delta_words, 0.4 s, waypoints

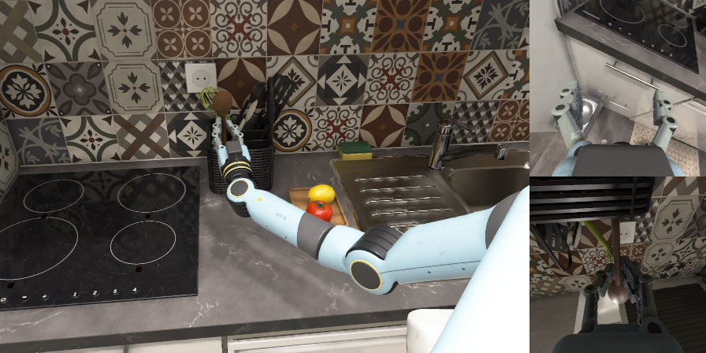R -96 501 968, -25 -26 93, -97 3 -25, 11. L -375 645 340, -25 55 80, 88 -21 42, 104. Camera 718, 0 56 83, 100 -1 0

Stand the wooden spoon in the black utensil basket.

R down 38 away 11 tipnear 1 close 2 L right 0 tipaway 0
